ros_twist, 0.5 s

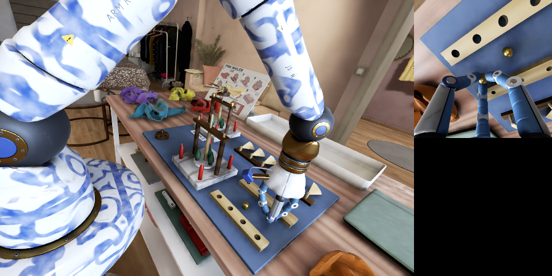R 487 -172 45, 0 0 -100, 86 51 0, 11, tips 0 -13 146, 11 7 146, -12 7 146. Base. Camera 129 -324 408, 54 70 -47, 82 -55 14

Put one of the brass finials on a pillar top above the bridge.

twist: {linear: {x: 0.071, y: 0.164, z: 0.145}, angular: {x: 0.00, y: 0.00, z: 0.00}}
gripper: {position: 0.000}
thumb: {thumb_x: 0.000, thumb_y: 0.000, thumb_z: 0.000}
index: {index_x: 0.000, index_y: 0.000, index_z: 0.000}
middle: {middle_x: 0.000, middle_y: 0.000, middle_z: 0.000}
cmd_vel: {linear: {x: 0.000, y: 0.000}, angular: {z: 0.000}}
